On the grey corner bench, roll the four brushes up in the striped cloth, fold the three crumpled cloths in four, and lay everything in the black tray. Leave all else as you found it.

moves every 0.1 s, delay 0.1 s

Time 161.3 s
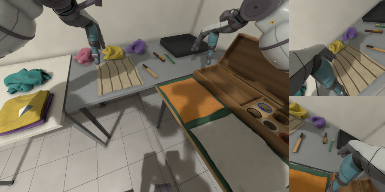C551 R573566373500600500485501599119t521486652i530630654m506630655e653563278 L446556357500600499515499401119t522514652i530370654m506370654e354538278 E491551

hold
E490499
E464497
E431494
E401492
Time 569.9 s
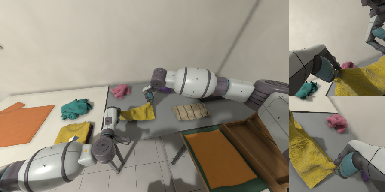C542 R510630375523597491445521581000t522547654i531563655m505556652e619565318 L454626347500565576523574437000t521450653i532434656m507445652e353601247 E490542

R500503500500503500500 L499507500
R500505500500504500500 L499512499
R501506499501504500500 L499515499
R501506499501504499500 L500514498e501503498
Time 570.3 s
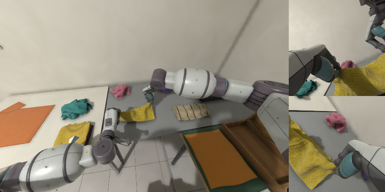C542 R510632375522597490449521583000t522547654i531563655m505556652e619566318 L454630347500565576523574437000t521450653i532434656m507445652e353602246 E490542

R501505498501503499500 L500512496499501500500e499500498
R501505496501502500500 L501511493497501499500e498499497
R503506494502501499500 L502511489496501498500
R503505493502501499500 L504508487496501498500
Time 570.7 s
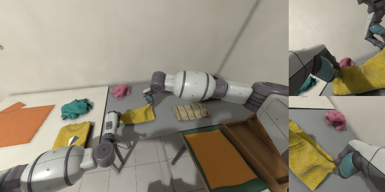C542 R510634374523597491452520586000t522547654i531563655m505556652e619567318 L454635344502567574523572435000t521450653i532434656m507445652e353603245 E490542

R502506491502501499500 L504508486495502499500
R502505492502502500500 L504508487495502499500
R501505493502502500500 L503509488494502498500
R501504493502502499500 L502509488493502498500
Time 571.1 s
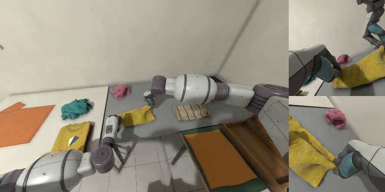C542 R511637371523597493455517588000t522547654i531563655m505556652e621569316 L456639338505573569523566428000t521450653i532434656m507445652e352603241 E490542

R501504493502501499500 L502508488492502498500e495494498
R501504493502501499500 L503508489492502497500e496494499
R501504493502502499500 L503508490492502497500e496495498
R501503494 L503507490493502498500e497496497
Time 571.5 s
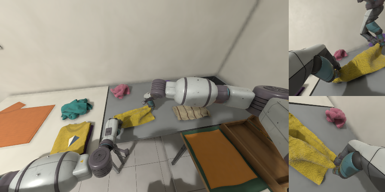C542 R512638368524597496456515589000t522547654i531563655m505556652e621570316 L457643333509579561523558422000t521450653i532434656m507445652e350601241 E490542

R501503495501502500500 L502506491494501499500e497497498
R501501496 L501504493495501499500e498497499
R501502497 L501503496497501499500e498497499
R500500499500500499500 L500502498
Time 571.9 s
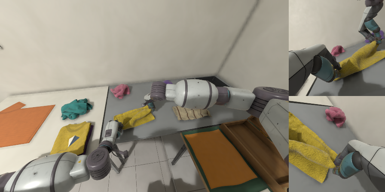C542 R512639366524597496458514590000t522547654i531563655m505556652e622571315 L458645329512583554522551417000t521450653i532434656m507445652e349600239 E490542

L500501500499500500500
hold
hold
hold
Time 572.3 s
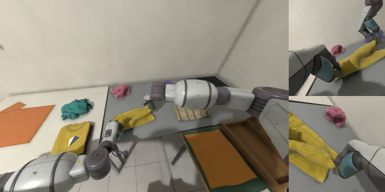C542 R512639366525597496458514590000t522547654i531563655m505556652e621571315 L458646329512584553522550416000t521450653i532434656m507445652e349600240 E490542

R499500503 L500498500501499500500
R497499506499501499500 L499497501501497501500
R494499509498501498500 L498496503501495501500
R492499512497501497500 L497496504501494502500
R493500513497501497500 L498497504502494502500
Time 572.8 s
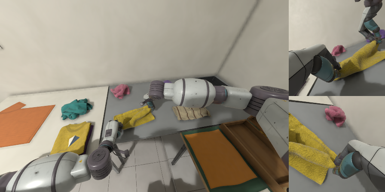C542 R511639368526596495459516590000t522547654i531563655m505556652e619571317 L458644330510583555525551418000t521450653i532434656m507445652e350601241 E490542

R493499512497501497500e484496512 L498498504502494502500
R493500510497501497500e485495511 L498498504502494503500
R493499510497500497500 L499498505502494503500
R493500509497500497500 L499499505500493502500
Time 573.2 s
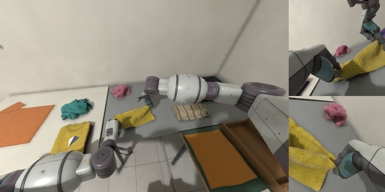C542 R508639373530595490462522590000t522547654i531563655m505556652e612570322 L456643332502582557530554422000t521450653i532434656m507445652e353605243 E490542

R493501508498501497500 L498501505499493501500
R494503508498501497500 L498501506497493501500
R494506508498500497500 L498502507496493501500e510506513
R494510507498500496500 L499504507496494500500e510505514
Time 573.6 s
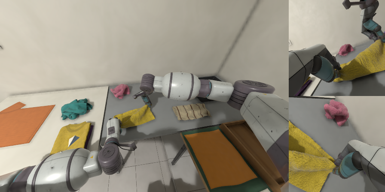C542 R505640377535593485464528589000t522547654i531563655m505556652e605570326 L455643334494583555538553424000t521450653i532434656m507445652e359609248 E490542

R495512506498500497500 L499505506496494500500e510506511
R495511505498500498500 L499505505496494500500e511507509
R497509504499500498500 L499504504496495501500
R497509503499500498500 L500504503497496501500
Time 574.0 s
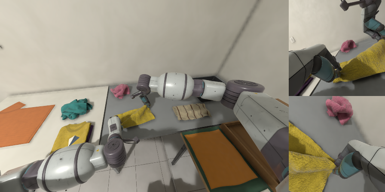C542 R504643379538591483465532588000t522547654i531563655m505556652e601571328 L455645336490586550543549425000t521450653i532434656m507445652e362611251 E490542

R498506502 L500503502498497500500
R499503501
R500501500500500500500
L500500500
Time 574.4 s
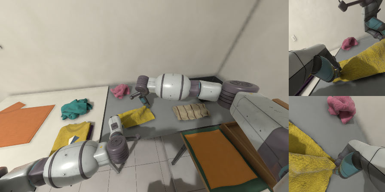C542 R503646380540590482465533588000t522547654i531563655m505556652e598572328 L454646337488587547546547425000t521450653i532434656m507445652e364612253 E490542

hold
Lt505467485i496526488m500505497
Lt503480491i497515493m500496500
Lt502503498i498494499m499484503
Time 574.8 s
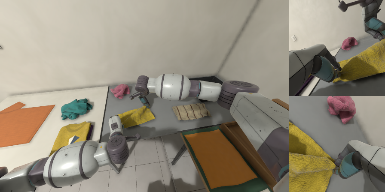C542 R503646380540590482465533588000t522547654i531563655m505556652e598572328 L454646337487587547546547425000t520450653i532434656m506445651e364612253 E490542

Lt501521501i498480499m499472505
Lt501526502i499478499m499471503
Lt500520501m500483500
Lt500507500i500494500
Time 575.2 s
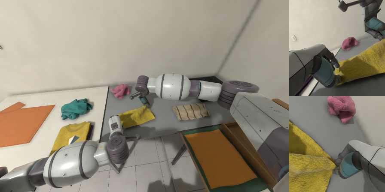C542 R503646380540590482465533588000t522547654i531563655m505556652e598572329 L454646337487587547546547425034t521469653i530414655m505416655e364612253 E490542

Lt500504500
Li500501500
Lt500504501
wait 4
Lt501504500
hold
hold
Lt500504501
